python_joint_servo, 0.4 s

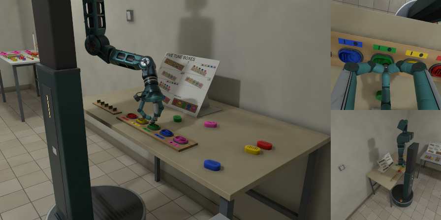R joints 62 -7 88 -36 -57 -117, 170 -286 42, -1 -1 -100, 35 94 -2, 9, tips 0 -13 136, 11 6 137, -11 6 137. Torso joints 837. Base. Camera -539 -1241 495, 60 73 -32, 77 -63 0
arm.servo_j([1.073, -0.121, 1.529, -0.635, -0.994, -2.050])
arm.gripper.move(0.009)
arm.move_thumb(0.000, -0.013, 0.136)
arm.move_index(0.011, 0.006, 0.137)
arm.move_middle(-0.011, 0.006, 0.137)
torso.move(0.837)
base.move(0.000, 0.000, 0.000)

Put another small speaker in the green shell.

arm.servo_j([1.067, -0.111, 1.469, -0.664, -0.957, -2.005])
arm.gripper.move(0.000)
arm.move_thumb(0.000, -0.011, 0.135)
arm.move_index(0.009, 0.003, 0.134)
arm.move_middle(-0.009, 0.004, 0.135)
